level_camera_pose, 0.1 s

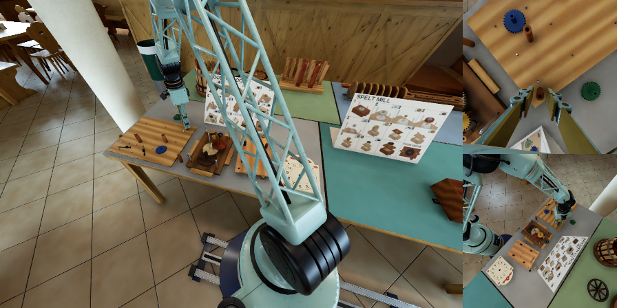R -284 616 759, 0 100 0, -48 0 88, 36. Base. Head -30 50. Camera 671, 0 77 64, 100 0 0
R429654440500600500452500588036 B500500500 E500500

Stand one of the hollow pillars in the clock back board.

R429654440499600500452499588010
